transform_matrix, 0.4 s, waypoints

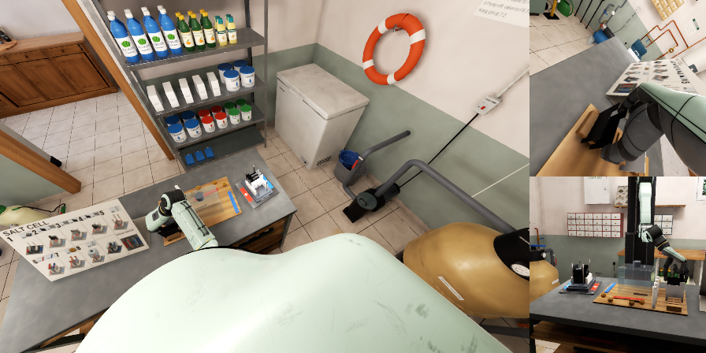R 633 105 89, 20 -6 -98, 29 96 0, 51, tips 20 8 149, 19 104 150, 8 53 82, -13 48 74. Base. Camera 84 -49 940, 43 -39 -82, -67 -74 0
matrix: -0.936 0.291 0.197 0.633 0.285 0.957 -0.062 0.105 -0.207 -0.001 -0.978 0.089; gripper: 0.051; thumb: 0.020 0.008 0.149; index: 0.019 0.104 0.150; middle: 0.008 0.053 0.082; ring: -0.013 0.048 0.074
base: 0.000 0.000 0.000

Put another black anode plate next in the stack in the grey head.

matrix: -0.932 0.291 0.215 0.632 0.286 0.957 -0.055 0.105 -0.222 0.011 -0.975 0.108; gripper: 0.036; thumb: 0.020 0.015 0.149; index: 0.020 0.098 0.150; middle: 0.008 0.054 0.079; ring: -0.013 0.050 0.070
